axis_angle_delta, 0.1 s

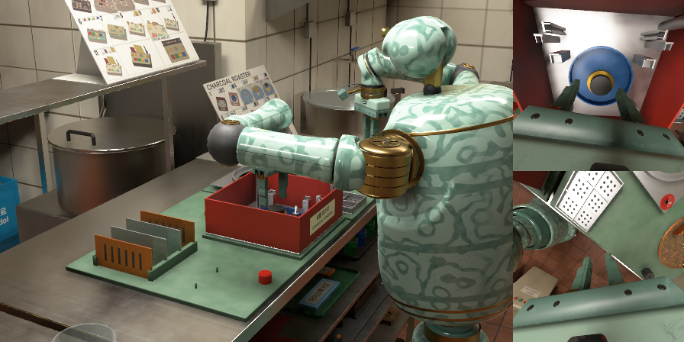R 380 -297 1036, 0 -1 -100, 87 -49 0, 25. L 469 50 950, 0 0 -100, -5 -100 0, 66. Base. Camera -457 1361 1567, 57 -76 -32, -80 -60 -1

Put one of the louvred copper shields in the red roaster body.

right position: 0.0 0.0 0.0
left position: 1.9 3.0 3.4; rotation: -0.01 0.04 1.00 1.4
base: 0.0 0.0 0.0
